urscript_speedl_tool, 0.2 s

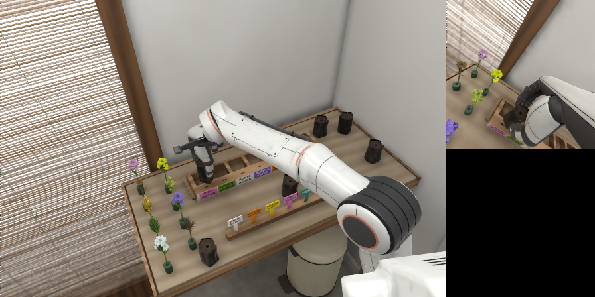R -118 791 767, 1 100 -2, -39 2 92, 42, tips 22 34 176, 34 97 178, 9 96 178, -14 60 80, -31 59 72. Base. Camera 918, -5 68 73, 100 8 0

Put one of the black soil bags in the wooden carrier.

speedl(in_tool([0.035, 0.098, 0.020, 0.00, 0.00, 0.00]), a=5)
rq_move(205)
set_thumb([0.000, 0.000, 0.000])
set_index([0.000, 0.000, 0.000])
set_middle([0.000, 0.000, 0.000])
set_ring([0.000, 0.000, 0.000])
set_little([0.000, 0.000, 0.000])
set_base([0.000, 0.000, 0.00])
